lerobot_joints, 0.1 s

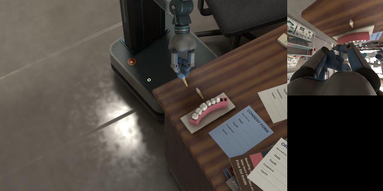R joints 112 -121 28 132 32 -14 0, 433 -261 125, 58 -43 -69, 81 27 52, 0, tips 0 22 128, 11 0 158, 0 -18 95, -14 0 158. Torso joints 578. Base. Camera 1132 -944 1737, -39 27 -88, 62 78 -3
{"j1.pos": 111.7, "j2.pos": -121.0, "j3.pos": 28.4, "j4.pos": 132.4, "j5.pos": 32.4, "j6.pos": -14.4, "j7.pos": 0.1, "grip.pos": 0, "thumb_x.pos": 0.0, "thumb_y.pos": 21.8, "thumb_z.pos": 127.9, "index_x.pos": 11.0, "index_y.pos": 0.0, "index_z.pos": 157.8, "middle_x.pos": 0.0, "middle_y.pos": -18.2, "middle_z.pos": 95.5, "ring_x.pos": -14.0, "ring_y.pos": 0.0, "ring_z.pos": 157.9, "t1.pos": 577.8, "forward.pos": 0.0, "left.pos": 0.0, "turn_left.pos": 0.0}

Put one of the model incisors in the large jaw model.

{"j1.pos": 101.6, "j2.pos": -118.3, "j3.pos": 27.1, "j4.pos": 129.0, "j5.pos": 38.8, "j6.pos": -0.4, "j7.pos": -4.1, "grip.pos": 0, "thumb_x.pos": 0.0, "thumb_y.pos": 28.8, "thumb_z.pos": 120.8, "index_x.pos": 1.3, "index_y.pos": 0.0, "index_z.pos": 152.6, "middle_x.pos": 0.0, "middle_y.pos": -22.8, "middle_z.pos": 96.4, "ring_x.pos": -5.2, "ring_y.pos": 0.0, "ring_z.pos": 154.0, "t1.pos": 576.9, "forward.pos": 0.0, "left.pos": 0.0, "turn_left.pos": 0.0}
